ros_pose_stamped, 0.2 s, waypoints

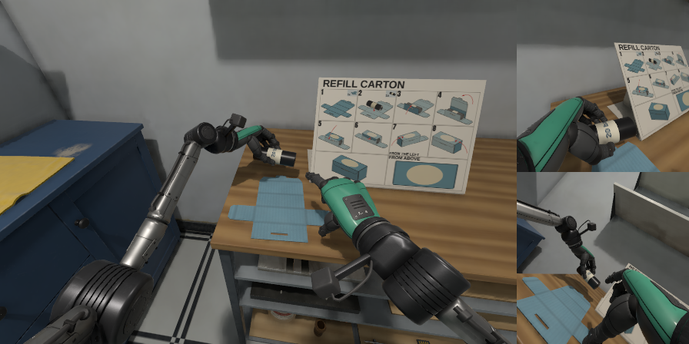R 500 -70 105, 64 23 -74, 69 26 67, 72, tips 15 -12 123, 15 106 123, 6 44 74, -10 40 66, -21 39 60. L 702 27 90, 7 -67 -74, -94 20 -27, 36, tips 15 -20 124, 21 -71 126, 4 -71 125, -13 -68 121, -28 -68 109. Base. Camera 178 10 427, 79 9 -61, 10 -99 -2
right_pose: {position: {x: 0.5000, y: -0.0696, z: 0.1049}, orientation: {x: 0.533, y: 0.765, z: 0.294, w: 0.210}}
right_gripper: {position: 0.0722}
right_thumb: {thumb_x: 0.0153, thumb_y: -0.0125, thumb_z: 0.1229}
right_index: {index_x: 0.0152, index_y: 0.1058, index_z: 0.1233}
right_middle: {middle_x: 0.0061, middle_y: 0.0435, middle_z: 0.0742}
right_ring: {ring_x: -0.0100, ring_y: 0.0402, ring_z: 0.0662}
right_little: {little_x: -0.0215, little_y: 0.0388, little_z: 0.0598}
left_pose: {position: {x: 0.7018, y: 0.0270, z: 0.0896}, orientation: {x: 0.549, y: -0.753, z: 0.312, w: 0.184}}
left_gripper: {position: 0.0357}
left_thumb: {thumb_x: 0.0155, thumb_y: -0.0203, thumb_z: 0.1244}
left_index: {index_x: 0.0205, index_y: -0.0709, index_z: 0.1256}
left_middle: {middle_x: 0.0039, middle_y: -0.0710, middle_z: 0.1253}
left_ring: {ring_x: -0.0125, ring_y: -0.0677, ring_z: 0.1213}
left_little: {little_x: -0.0277, little_y: -0.0675, little_z: 0.1094}
base: {forward: 0.0000, left: 0.0000, turn_left: 0.000}

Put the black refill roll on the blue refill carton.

right_pose: {position: {x: 0.4997, y: -0.0698, z: 0.1050}, orientation: {x: 0.534, y: 0.764, z: 0.294, w: 0.211}}
right_gripper: {position: 0.0708}
right_thumb: {thumb_x: 0.0152, thumb_y: -0.0110, thumb_z: 0.1235}
right_index: {index_x: 0.0152, index_y: 0.1010, index_z: 0.1248}
right_middle: {middle_x: 0.0062, middle_y: 0.0435, middle_z: 0.0742}
right_ring: {ring_x: -0.0100, ring_y: 0.0397, ring_z: 0.0658}
right_little: {little_x: -0.0212, little_y: 0.0388, little_z: 0.0596}
left_pose: {position: {x: 0.6916, y: 0.0265, z: 0.0891}, orientation: {x: 0.556, y: -0.749, z: 0.313, w: 0.181}}
left_gripper: {position: 0.0209}
left_thumb: {thumb_x: 0.0168, thumb_y: -0.0353, thumb_z: 0.1213}
left_index: {index_x: 0.0206, index_y: -0.0631, index_z: 0.1237}
left_middle: {middle_x: 0.0041, middle_y: -0.0668, middle_z: 0.1242}
left_ring: {ring_x: -0.0124, ring_y: -0.0664, ring_z: 0.1211}
left_little: {little_x: -0.0276, little_y: -0.0674, little_z: 0.1094}
base: {forward: -0.0001, left: 0.0001, turn_left: 0.000}
